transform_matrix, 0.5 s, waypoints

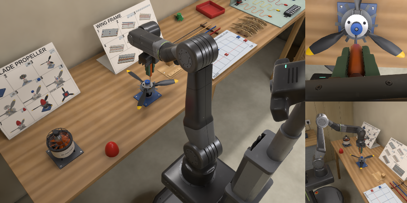R 498 -125 196, 0 0 -100, 13 -99 0, 20. Base. Camera -211 548 1068, 48 -47 -75, -70 -72 0
matrix: 0.992 0.127 -0.004 0.498 0.127 -0.992 0.004 -0.125 -0.004 -0.005 -1.000 0.196; gripper: 0.020
base: 0.000 0.000 0.000

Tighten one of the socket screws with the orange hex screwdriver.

matrix: 0.378 0.926 0.003 0.498 0.926 -0.378 -0.001 -0.124 0.000 0.003 -1.000 0.200; gripper: 0.000
